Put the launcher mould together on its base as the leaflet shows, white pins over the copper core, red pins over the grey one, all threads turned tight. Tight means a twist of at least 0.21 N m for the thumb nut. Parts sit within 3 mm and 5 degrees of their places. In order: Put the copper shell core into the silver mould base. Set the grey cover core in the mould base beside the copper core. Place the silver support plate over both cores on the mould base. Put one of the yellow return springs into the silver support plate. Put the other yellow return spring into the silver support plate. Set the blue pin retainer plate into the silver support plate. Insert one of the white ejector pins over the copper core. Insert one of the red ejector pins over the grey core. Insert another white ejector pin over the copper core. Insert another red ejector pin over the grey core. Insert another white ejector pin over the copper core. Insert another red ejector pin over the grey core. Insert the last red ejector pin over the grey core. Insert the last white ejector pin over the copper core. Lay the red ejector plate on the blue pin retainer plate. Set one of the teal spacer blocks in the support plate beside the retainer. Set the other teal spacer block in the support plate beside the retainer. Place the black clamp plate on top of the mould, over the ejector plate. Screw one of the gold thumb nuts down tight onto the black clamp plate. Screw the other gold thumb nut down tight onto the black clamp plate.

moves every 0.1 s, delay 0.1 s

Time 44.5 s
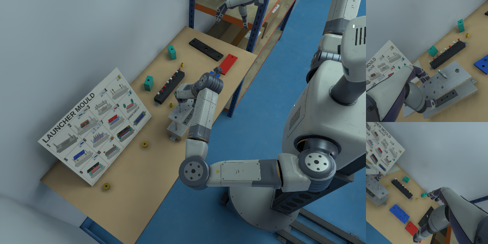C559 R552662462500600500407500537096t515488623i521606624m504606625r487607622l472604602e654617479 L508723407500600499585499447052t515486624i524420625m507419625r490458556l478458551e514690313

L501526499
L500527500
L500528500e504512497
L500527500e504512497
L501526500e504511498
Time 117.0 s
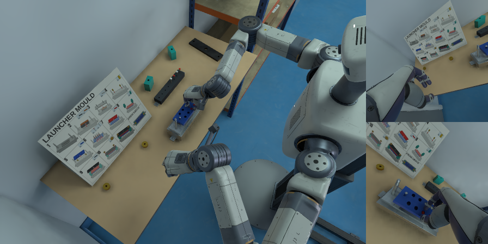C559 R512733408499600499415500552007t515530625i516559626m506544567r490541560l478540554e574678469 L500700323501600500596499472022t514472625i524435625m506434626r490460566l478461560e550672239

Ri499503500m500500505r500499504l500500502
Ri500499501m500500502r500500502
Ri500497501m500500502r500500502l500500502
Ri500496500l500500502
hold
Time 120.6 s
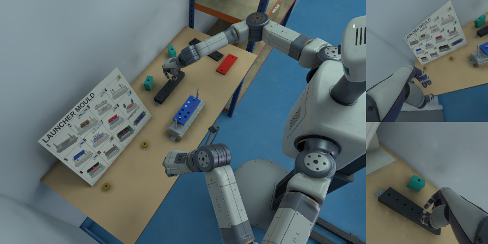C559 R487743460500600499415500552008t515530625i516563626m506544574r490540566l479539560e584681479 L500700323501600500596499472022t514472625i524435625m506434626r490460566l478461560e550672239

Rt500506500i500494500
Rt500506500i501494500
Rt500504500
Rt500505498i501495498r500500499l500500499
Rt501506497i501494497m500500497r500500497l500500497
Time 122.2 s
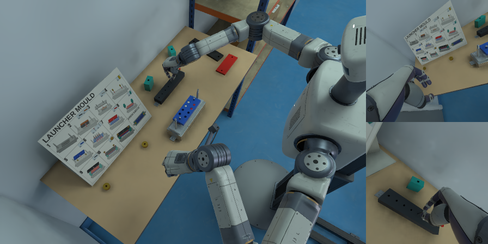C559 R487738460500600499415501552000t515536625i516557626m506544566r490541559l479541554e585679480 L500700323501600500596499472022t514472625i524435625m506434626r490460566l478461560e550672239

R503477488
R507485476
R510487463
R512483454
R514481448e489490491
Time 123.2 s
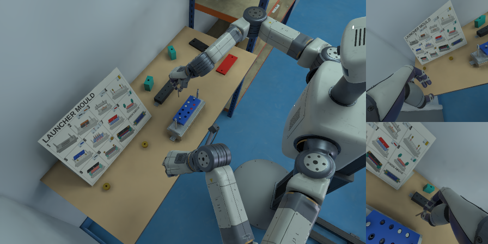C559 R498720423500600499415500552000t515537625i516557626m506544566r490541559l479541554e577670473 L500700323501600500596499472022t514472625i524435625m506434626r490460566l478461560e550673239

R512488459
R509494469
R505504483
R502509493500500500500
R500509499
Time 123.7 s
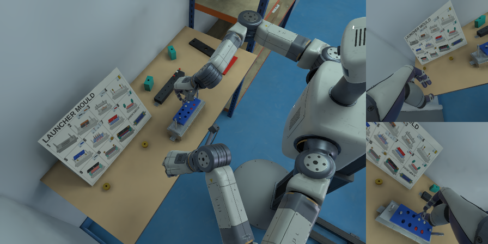C559 R503717407500600499415500552000t515537625i516557626m506544566r490541559l479541554e570669465 L500700322501600500596499472022t514472625i524435625m506434626r490460566l478461560e550673239

hold
hold
hold
R501503500501500502500
R501507500501500504500
R501511500
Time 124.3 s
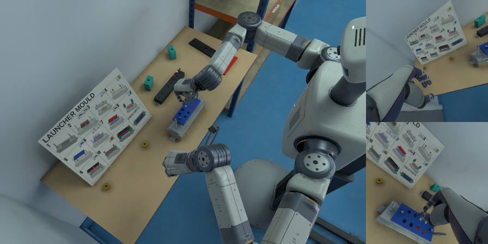C559 R503719407499600500415499552000t515537625i516557626m506544566r490541559l479541554e570670464 L500700322501600500596499472022t514472625i524435625m506434626r490460566l478461560e550673239

R500511500e501504501
R500507500
hold
hold
R500500500
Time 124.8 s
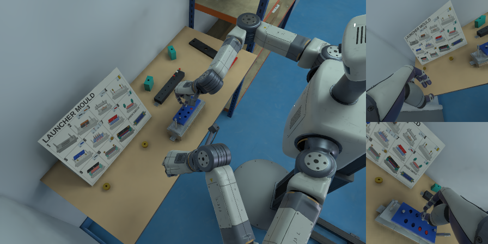C559 R503723407496600500415497552000t515537625i516557626m506544566r490541559l479541554e570672465 L500700322501600500596499472022t514472625i524435625m506434626r490460566l478461560e550671239

hold
R500503500
R500509500
R500516500
R500521500
R500520500
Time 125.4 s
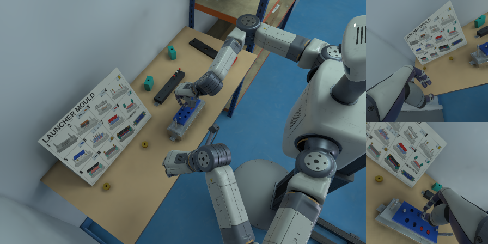C559 R503727407496600500415497552000t515537625i516557626m506544566r490541559l479541554e570674465 L500700322501600500596499472022t514472625i524435625m506434626r490460566l478461560e550671239

R500516500
R500510500t500504499i500496499e499501499
Rt500499500i500499500e499500499
Rt500498500i500502500
Rt500495500i500504500
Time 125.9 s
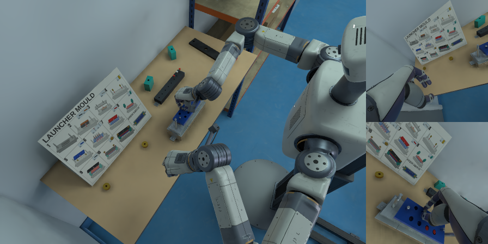C559 R503733407496600500415497552000t515536625i516558627m506544566r490541559l479541554e570677464 L500700323501600500596499472022t514472625i524435625m506434626r490460566l478461560e550672239

Rt500493500i499508499m500500502r500500502l500500501
Rt500493500i499506499m500501503r500498503l500499503
Rt500494499i500503499m500501504r500498503l500499504
Rt500495499i500500499m500501504r500499503l501499504
Ri500499500m500500502
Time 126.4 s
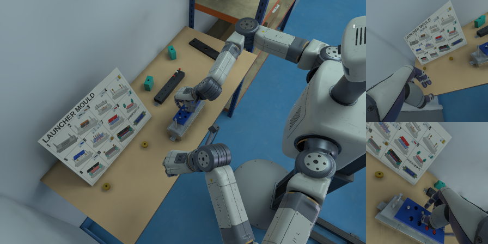C559 R503733407496600500415497552010t515530624i515564626m506545569r490540562l478540556e570677464 L500700323501600500596499472022t514472625i524435625m506434626r490460566l478461560e550672239

Rt500498500m500500502r500500502
Rt500500501m500500502r500500502l500500501
Rt500501501i500499500
Rr500501501
R500500500t500502500m500499501r500501501
R500495501
R499490503i500501500m500499501
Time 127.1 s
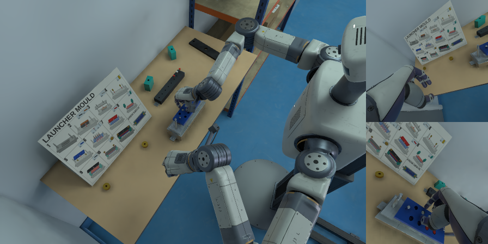C559 R503733407497600500415497552011t515528625i515563626m507544573r490540566l478539559e570677464 L500700322501600500596499472022t514472625i524435625m506434626r490460566l478461560e550672239

R497487513
R495488524
R492496538e517494521
R491504546500500499500e519497522
R490509552e521501522
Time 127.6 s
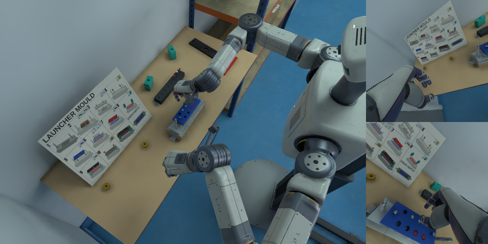C559 R501729415496600500415497552009t515529624i516564626m507544574r490540566l478539559e574674469 L500700322501600500596499472022t514472625i524435625m506434626r490460566l478461560e550672239

R490509552500500499500e522504521
R490509551e521502519
R490509551499500499500e517502515
R490508552e517502514
R490508551500500499500e514501511
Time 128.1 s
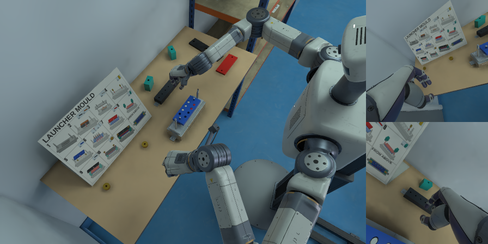C559 R495734444499600500415499552009t515529624i515564626m507544574r490540566l478539559e585675481 L500700322501600500596499472022t514472625i524435625m506434626r490460566l478461560e550672239

R491509547
R492507541
R494505531500500500500
R496503520
R498502509
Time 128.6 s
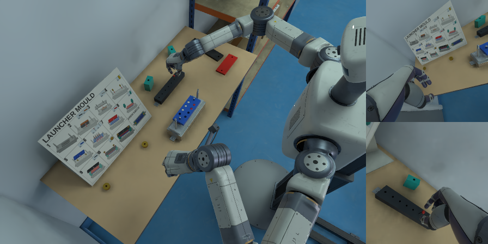C559 R491737463500600500415500552009t515529624i515564626m507544574r490540566l478539559e589676483 L500700323501600500596499472022t514472625i524435625m506434626r490460566l478461560e550673239

hold
hold
hold
R500504500
R500508500
R500513500
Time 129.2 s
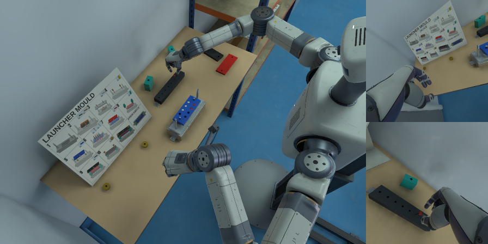C559 R491738466500600500415500552009t515529624i515564626m507544574r490540566l478539559e589677483 L500700323501600500596499472022t514472625i524435625m506434626r490460566l478461560e550673239

R500515500
R500513499
R500509499
R500504500
hold
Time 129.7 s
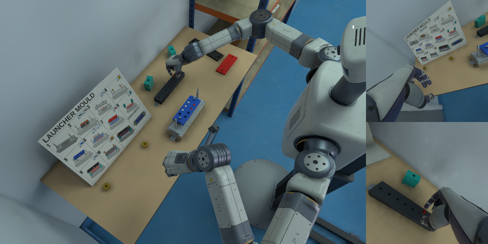C559 R491744465500600500415500552009t515529624i515564626m507544574r490540566l478539559e589680483 L500700323501600500596499472022t514472625i524435625m506434626r490460566l478461560e550673239

hold
Rt500505500i500495500
hold
Rt500505500i501494500
Rt500504500i501494500
Rt500504500i501495500
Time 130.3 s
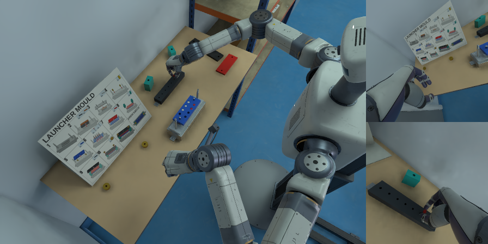C559 R491744466500600500415500552002t515534624i516558626m507544574r490540566l478539559e589680483 L500700323501600500596499472022t514472625i524435625m506434626r490460566l478461560e550673239

Rt500501500i500498500
Rt500505498i500495498m500500499r500500499l501500499
Rt500506498i500494498m500500497r500500497l501500497
Rt500508498i501492498
Rm500500497r500500497
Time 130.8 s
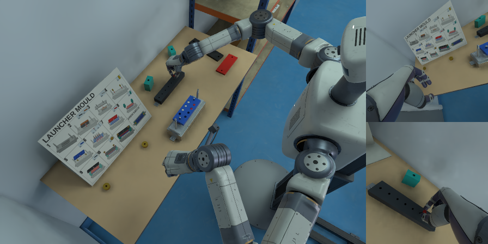C559 R491744466500600500415500552000t515535624i516556626m507544573r490540565l479539558e589680483 L500700323501600500596499472022t514472625i524435625m506434626r490460566l478461560e550673239

Rm500500497r500500497l500500498
Rt501507498m500500497l500500498
hold
R500499500m500500498r500501498l500501498
R500493500
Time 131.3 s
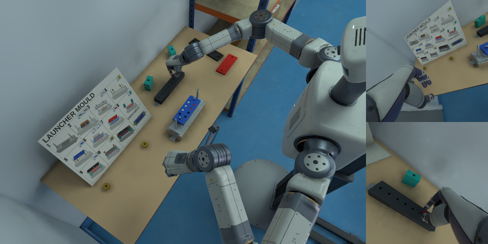C559 R491744466500600500415500552000t515536625i516556626m507544568r490540561l479539555e589680483 L500700323501600500596499472022t514472625i524435625m506434626r490460566l478461560e550673239

R500484500
R500470498e500482502
R502461494
R506463480
R510473465
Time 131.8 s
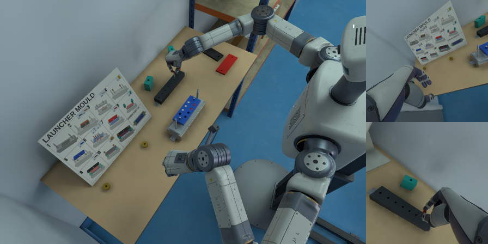C559 R491734465499600500415500552000t515536625i516556626m507544567r490541559l478540553e589674484 L500700323501600500596499472022t514472625i524435625m506434626r490460566l478461560e550672239

R513481452
R514486446
R516489443e483492488
R516489443e481492485
R516489443e479493482
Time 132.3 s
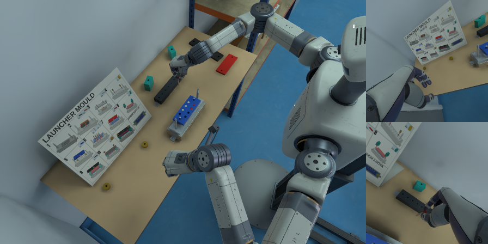C559 R499723439499600500415499552000t515536625i516556626m507544567r490541559l478540553e583669479 L500700323501600500596499472022t514472625i524435625m506434626r490460566l478461560e550672239

R516489442e478494480
R515489443e476492476
R515489444
R513492452
R511497462
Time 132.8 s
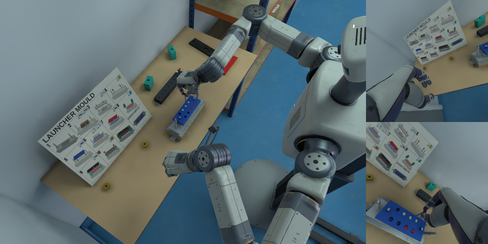C559 R506718413499600500415499552000t515536625i516556626m507544567r490541559l478540553e574667470 L500700323501600500596499472022t514472625i524435625m506434626r490460566l478461560e550672239

R506505478
R503511491
R500510499
R500505500
hold
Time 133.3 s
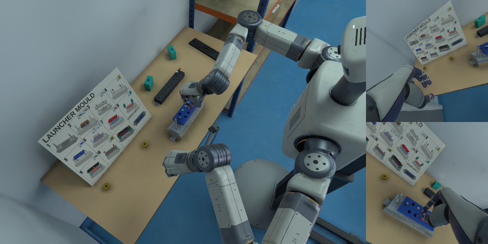C559 R509720403500600500415500552000t515536625i516556626m507544567r490541559l478540553e569668464 L500700323501600500596499472022t514472625i524435625m506434626r490460566l478461560e550672239

hold
R501501500500500502500
R501503500501500504500
R501506500501501505500
R501507500
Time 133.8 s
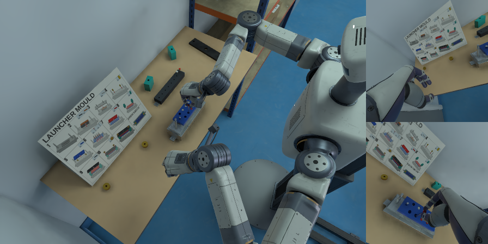C559 R509721403497600500415498552000t515536625i516556626m507544567r490541559l478540553e569669464 L500700322501600500596499472022t514472625i524435625m506434626r490460566l478461560e550672239

R500508500501500502500
R500508500
hold
R500502500
hold
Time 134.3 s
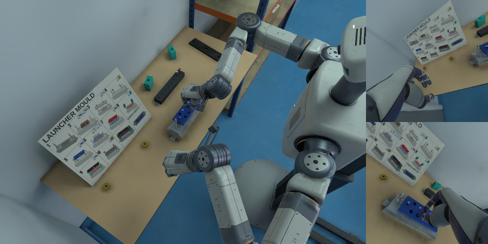C559 R509724403494600502415494552000t515536625i516556626m507544567r490541559l478540553e569671464 L500700323501600500596499472022t514472625i524435625m506434626r490460566l478461560e550672239

hold
R500496500
R500493500
R500491500e500493501
R500492500e500492500
R500495500
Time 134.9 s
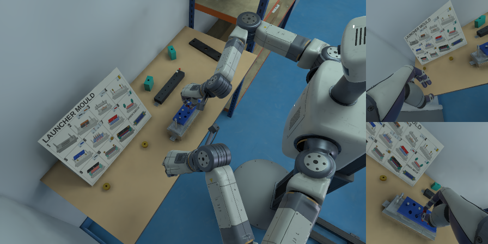C559 R509722403494600502415494552000t515536625i516556626m507544567r490541559l478540553e569669464 L500700323501600500596499472022t514472625i524435625m506434626r490460566l478461560e550672239

R500498500
hold
hold
R500503500
R501507500
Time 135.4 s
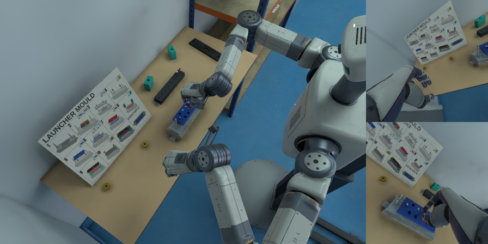C559 R509721403494600502415494552000t515536625i516556626m507544567r490541559l478540553e569668464 L500700323501600500596499472022t514472625i524435625m506434626r490460566l478461560e550672239

R501509500
R500508500
R500505500t500506498i502492497m500500499r500501500
hold
hold
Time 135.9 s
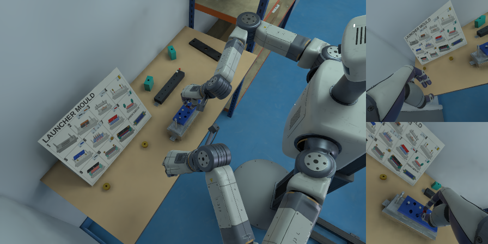C559 R509724403494600502415494552000t515535625i517555626m507544566r490542559l478540553e569670464 L500700323501600500596499472022t514472625i524435625m506434626r490460566l478461560e550672239

R500500500
hold
R500503500
R500508500
R500513500
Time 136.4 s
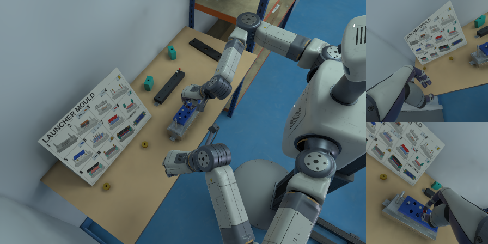C559 R509725403494600502415494552000t515535625i517555626m507544566r490542559l478540553e569671464 L500700323501600500596499472022t514472625i524435625m506434626r490460566l478461560e550672239

R500518500
R500518500
R500514500
R500509500t500503499i500497499
Rt500501500i500499500
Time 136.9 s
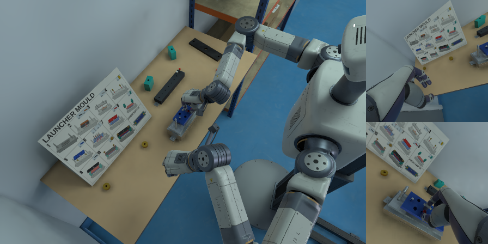C559 R509733403494600502415494552000t515535625i517556626m507544566r490542559l478540553e569676464 L500700323501600500596499472022t514472625i524435625m506434626r490460566l478461560e550672239

Rt500498500i500502500
Rt500496500i500504500
Rt500494499i499507499m500500502r500500502l500500502
Rt500496500m500500505r500498503l500500503
Rt500499500r500498503l500500503
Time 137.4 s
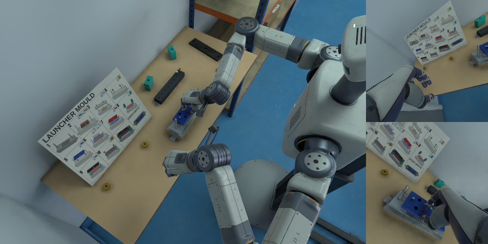C559 R509733403494600502415494552007t515530624i516561625m507544567r490542560l478540554e569676464 L500700323501600500596499472022t514472625i524435625m506434626r490460566l478461560e550672239

Rt500501500i499501500m500500505r500498503
Rm500500502r500500502l500500502
Rt500501500m499500502r500500502
Rm499500502r500500502
Rr500500502
Rm500500501l501499502
R500499500r500501501
R500494501l500499501
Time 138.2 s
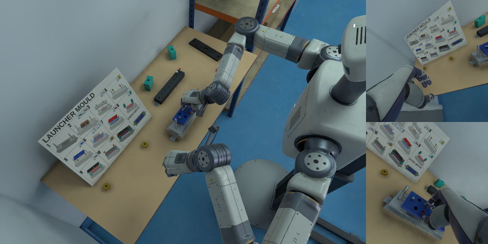C559 R509733403494600502415494552008t515531624i515563625m506543574r490540566l479540559e569676464 L500700323501600500596499472022t514472625i524435625m506434626r490460566l478461560e550672239

R500489504t500499500e502491504
R498487515500500499500e507487511
R496489528
R494496542499500499500l501500500
R493503550499500499500
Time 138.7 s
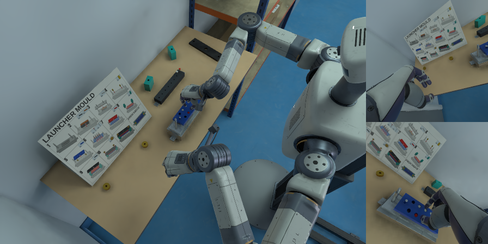C559 R508729408495600502415495552009t515530624i515563625m506543574r490540566l478539560e572672468 L500700322501600500596499472022t514472625i524435625m506434626r490460566l478461560e550673239

R493507554e528499528
R492507555500500499500 Le501496499
R492507555500500498500
R492508555
R493509555499500499500
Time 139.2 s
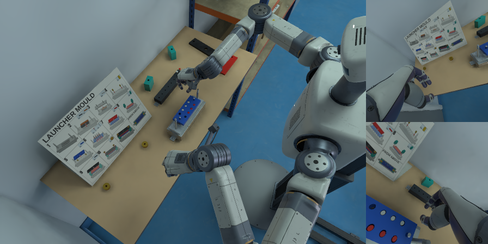C559 R504732437498600501415498552009t515530624i515563625m506543574r490540566l479539560e588672483 L500700322501600500596499472022t514472625i524435625m506434626r490460566l478461560e550672239

R493508554499500499500
R492507555
R492507554500500499500
R493507551e512499507
R494507545
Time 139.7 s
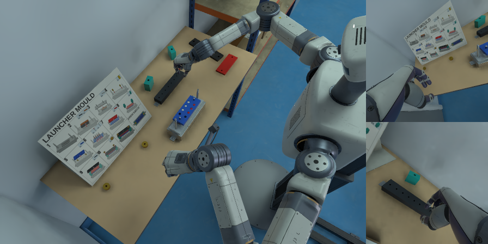C559 R500735465500600500415500552009t515530624i515563625m506543574r490540566l479539560e597673488 L500700322501600500596499472022t514472625i524435625m506434626r490460566l478461560e550672239

R496504533500500500500
R497503521
R498501509
hold
R500500500
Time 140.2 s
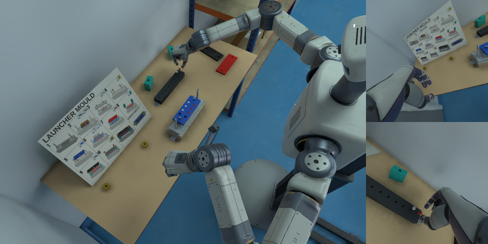C559 R498737477500600499415500552009t515530624i515563625m506543574r490540566l479539560e598674489 L500700322501600500596499472022t514472625i524435625m506434626r490460566l478461560e550672239

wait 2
R500504500
R500508500
R500513500
R500514500
R500513500
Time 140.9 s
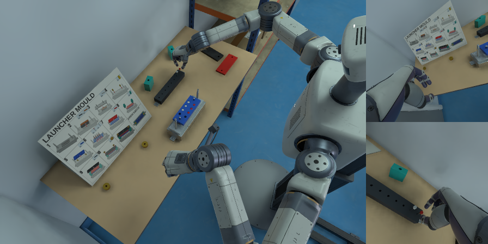C559 R498740478500600500415500552009t515530624i515563625m506543574r490540566l479539560e598675489 L500700322501600500596499472022t514472625i524435625m506434626r490460566l478461560e550672239

R500509500
R500505500
hold
hold
Rt500505500i500496500
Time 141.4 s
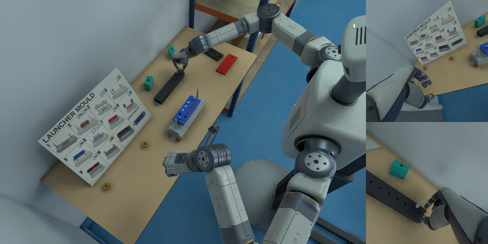C559 R498744478500600499415500552009t515530624i515563625m506543574r490540566l479539560e598677489 L500700323501600500596499472022t514472625i524435625m506434626r490460566l478461560e550672239

hold
Rt500505500i500495500
Rt500505500i501495500
Rt500504500i501495500
Rt500501500i500499500
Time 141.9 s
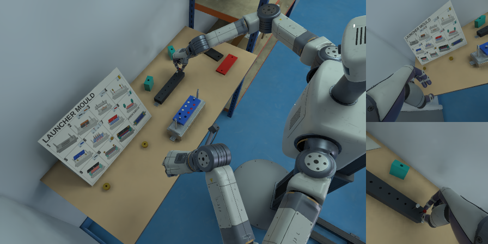C559 R498744478500600500415500552000t515535625i516558626m506543574r490540566l479539560e598677489 L500700323501600500596499472022t514472625i524435625m506434626r490460566l478461560e550672239

Rt500504498i500495498m500500499r500500499l500500499
R500500500t501506498i501494498m500500497r500500497l500500497
Rt501507498i501493498
Rm500500497r500500497l500500497
Rm500500497r500500497l500500498
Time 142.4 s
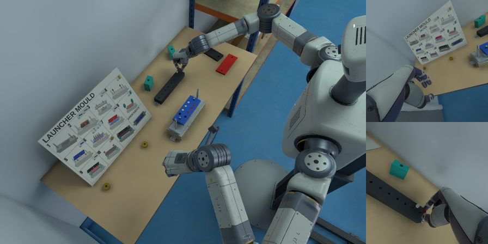C559 R498744478500600500415500552000t515536624i516557626m506544571r490540563l479539557e598677489 L500700323501600500596499472022t514472625i524435625m506434626r490460566l478461560e550672239

Rt500505499i501495499m500500497l500501498
Rm500500497r500501498
hold
R500497500
R500491500
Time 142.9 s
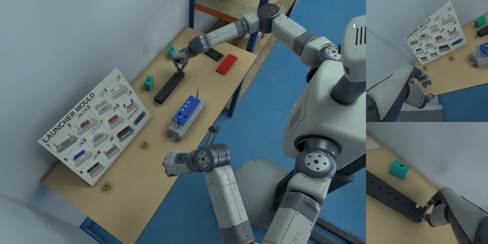C559 R498744478500600500415500552000t515536625i516557626m506544568r491541560l479540555e598677489 L500700323501600500596499472022t514472625i524435625m506434626r490460566l478461560e550672239

R500479500
R500467499e501484502
R500460492e502480502
R502459481e498481501
R503467467e494486497
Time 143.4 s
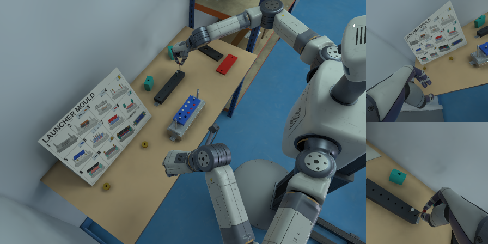C559 R498730476500600499415500552000t515536625i516557626m506544567r491541560l479540555e598672489 L500700323501600500596499472022t514472625i524435625m506434626r490460566l478461560e550672239

R504480454e487490493
R504490446e483492490
R504493444
R504494445
R504493444
